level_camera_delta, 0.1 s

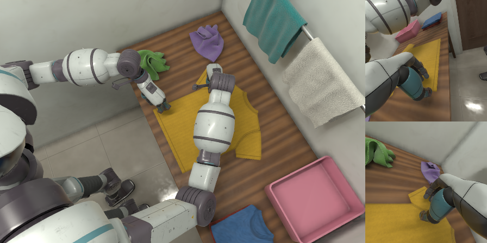R 129 1084 563, 0 100 0, 5 0 100, 43, tips 21 26 153, 30 89 155, 6 89 154. L -123 1086 454, 0 100 0, -82 0 58, 32, tips 21 -32 153, 30 -84 155, 6 -84 154. Base. Camera 1148, 0 94 33, 100 0 0

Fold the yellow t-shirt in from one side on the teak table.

R500506521500490500499t500499500i500500500m500500500 L502506497500512500501t500500500i500500500m500500500 B500500500
